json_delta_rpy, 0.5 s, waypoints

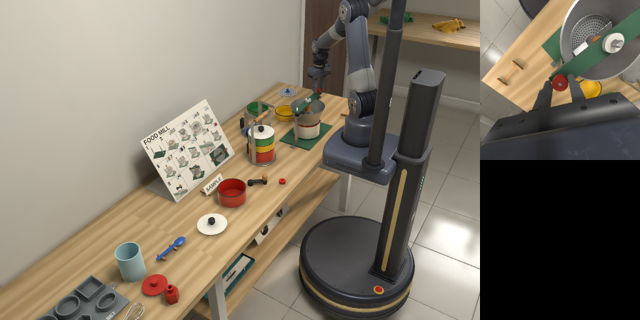R 384 -229 208, 0 0 -100, 38 93 0, 33. Base. Camera -469 1530 1182, 50 -64 -59, -81 -58 -5

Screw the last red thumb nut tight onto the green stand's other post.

{"arm": {"position": {"x": 0.4, "y": -0.2, "z": 18.0}, "rotation": {"roll": 0.0, "pitch": 0.1, "yaw": 2.2}, "grip": 0.44}, "base": {"forward": 0.0, "left": -0.1, "turn_left": 0.0}}
